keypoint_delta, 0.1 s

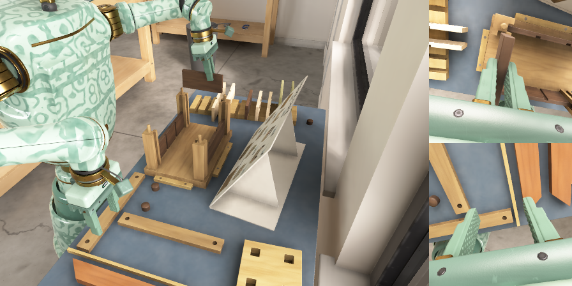R -232 527 434, 0 100 -1, -31 -1 -95, 56. L -10 436 954, 19 98 -6, -31 1 -95, 11. Base. Camera 682, 0 60 80, 100 0 0

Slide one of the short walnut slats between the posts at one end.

R500500500 L500506502505499509498499488
